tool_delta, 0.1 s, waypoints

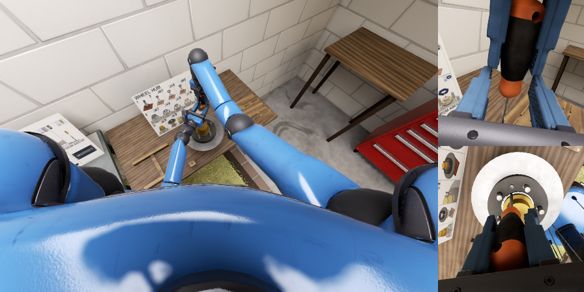R -83 604 525, -1 100 -1, 91 1 -42, 33. L -86 636 518, 42 0 91, 91 0 -42, 46. Base. Camera 917, 0 92 40, 100 0 0

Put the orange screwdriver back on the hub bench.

R499500499500500500467 L500501499500499500460 B500500500
